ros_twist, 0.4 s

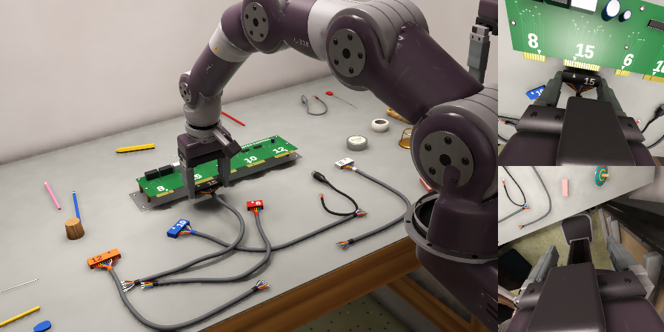R 336 -97 273, 0 0 -100, 0 -100 0, 94. L 582 375 42, 13 2 -99, 18 -98 0, 67. Base. Camera -337 560 585, 84 -25 -48, -32 -94 -7

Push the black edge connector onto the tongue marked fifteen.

right_twist: {linear: {x: 0.000, y: 0.000, z: 0.000}, angular: {x: 0.00, y: 0.00, z: 0.00}}
right_gripper: {position: 0.094}
left_twist: {linear: {x: 0.000, y: 0.003, z: 0.002}, angular: {x: 0.00, y: 0.00, z: 0.00}}
left_gripper: {position: 0.057}
cmd_vel: {linear: {x: 0.000, y: 0.000}, angular: {z: 0.000}}
